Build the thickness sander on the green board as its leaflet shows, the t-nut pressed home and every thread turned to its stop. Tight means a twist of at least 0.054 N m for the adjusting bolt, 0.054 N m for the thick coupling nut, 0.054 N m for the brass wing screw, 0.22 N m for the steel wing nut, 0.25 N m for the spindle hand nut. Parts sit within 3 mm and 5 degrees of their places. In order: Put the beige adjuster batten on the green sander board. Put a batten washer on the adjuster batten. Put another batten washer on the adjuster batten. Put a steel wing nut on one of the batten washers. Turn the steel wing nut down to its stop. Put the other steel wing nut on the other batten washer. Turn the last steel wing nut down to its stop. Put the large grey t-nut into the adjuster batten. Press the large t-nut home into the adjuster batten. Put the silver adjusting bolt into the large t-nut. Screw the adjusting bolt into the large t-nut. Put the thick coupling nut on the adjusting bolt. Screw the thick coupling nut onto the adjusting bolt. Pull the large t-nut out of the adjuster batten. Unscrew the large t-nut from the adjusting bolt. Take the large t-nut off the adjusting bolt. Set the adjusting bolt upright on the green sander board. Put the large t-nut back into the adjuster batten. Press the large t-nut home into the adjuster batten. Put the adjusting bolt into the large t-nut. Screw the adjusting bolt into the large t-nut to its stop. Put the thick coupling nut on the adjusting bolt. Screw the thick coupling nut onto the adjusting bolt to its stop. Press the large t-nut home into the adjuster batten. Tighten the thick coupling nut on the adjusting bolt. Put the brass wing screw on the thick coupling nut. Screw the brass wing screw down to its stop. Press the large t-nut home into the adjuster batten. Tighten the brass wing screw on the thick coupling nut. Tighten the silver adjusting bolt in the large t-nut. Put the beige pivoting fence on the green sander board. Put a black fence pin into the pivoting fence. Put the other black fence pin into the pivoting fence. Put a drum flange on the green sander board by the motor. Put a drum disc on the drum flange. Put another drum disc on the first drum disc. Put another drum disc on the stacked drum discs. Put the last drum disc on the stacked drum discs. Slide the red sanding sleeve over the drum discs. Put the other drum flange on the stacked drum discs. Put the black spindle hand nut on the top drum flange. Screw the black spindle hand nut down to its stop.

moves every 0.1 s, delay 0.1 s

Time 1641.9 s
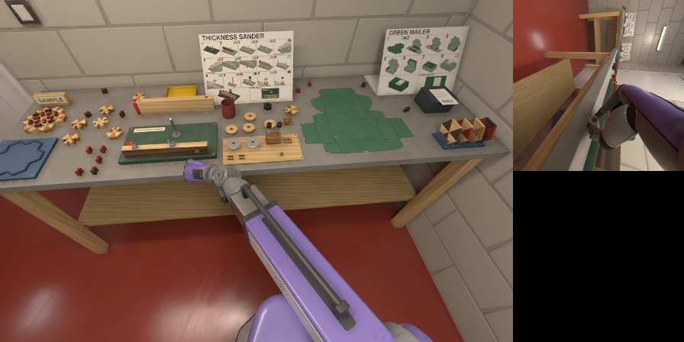C552 R438677387486564576401493487000t515534621i516563622m506534581r491530574l483530564e486639334

Rt501511496i501491498m501499496r500499496
Rt502511496i502489498m501499496r500499496l500500498
Rm500499496r500499496l500500498
Rt503512496i502487497m500499496r500499496
R501499500t503514495i502486497m500500497r500500496l500501498
R501498500t503516494i502484496m500500497
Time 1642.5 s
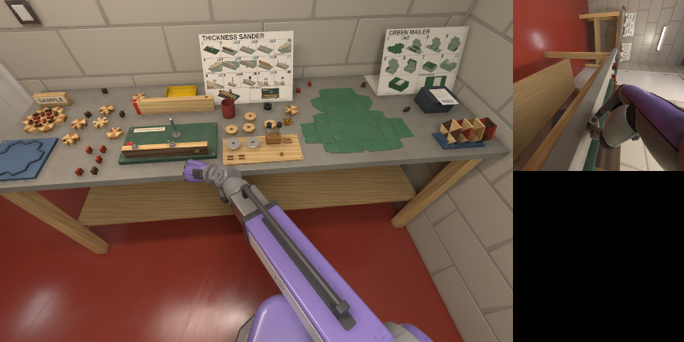C552 R438677387486564576401493487000t514535621i516563622m507531574r492528567l483530558e486639334

R501496500r500500497
R501494500t503515494i502487496m500501498r500500497
R500493503t503510496i501494498m500501498
R500492506t503505498i500498499
R500492507t502502500m500500501r500501498l501500501
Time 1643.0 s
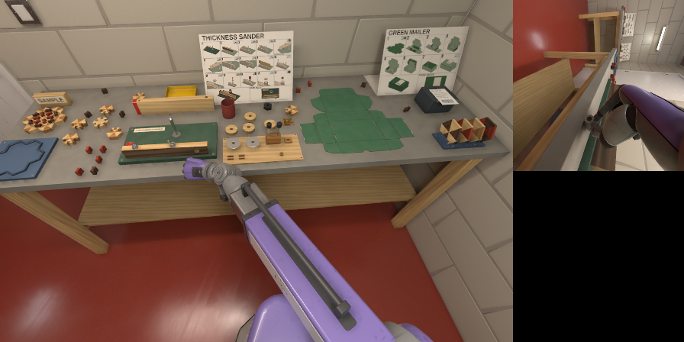C552 R438674387486564576401493487000t515542619i517557621m507532570r492528565l483531556e486637334

R500492505t500499501m500500503r500501500l501500503
R500494502t499500500i500499500m500500504l501500504
Rt499492502i499512502m499504516r499503513l499501514
Ri499509502m499504514r499502512
Ri499506501
